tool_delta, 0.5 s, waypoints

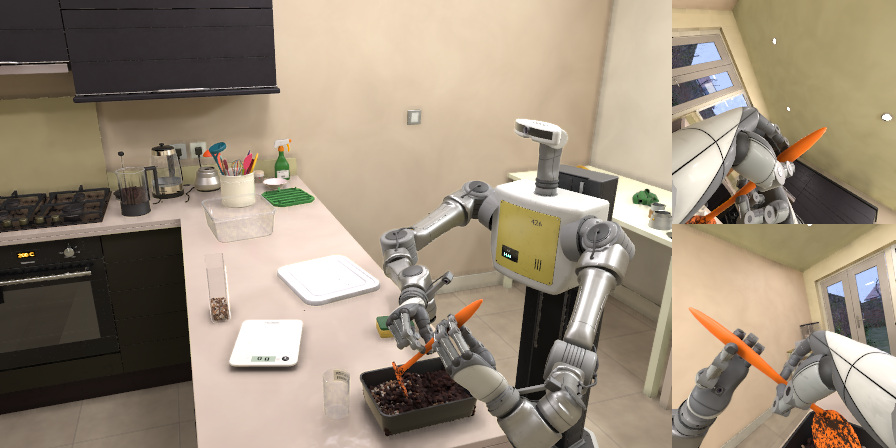R 169 618 945, 28 50 -82, -73 -45 -52, 0, tips 18 40 122, 20 62 124, 7 49 68, -11 46 60. L 220 544 930, -27 -44 86, 74 48 47, 7, tips 17 -41 132, 24 -64 134, 6 -64 134, -11 -63 131. Base. Camera 791, -1 34 94, 100 2 0

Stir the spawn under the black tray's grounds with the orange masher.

R465512518499500500500t501513495i501487493m500500500r500500500 L463489481501499500493t493470485i498519492m501508496r500506497 B500500500
